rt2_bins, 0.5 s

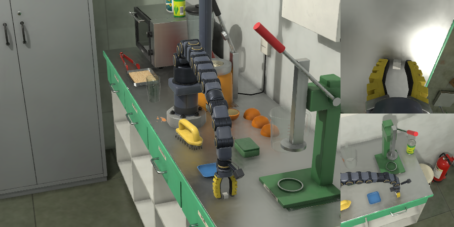R 599 -66 901, 10 0 -99, 0 -100 0, 32. Camera 1966 -631 1834, -88 25 -41, 29 96 -3

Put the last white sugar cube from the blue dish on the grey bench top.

0 123 129 171 128 128 128 52
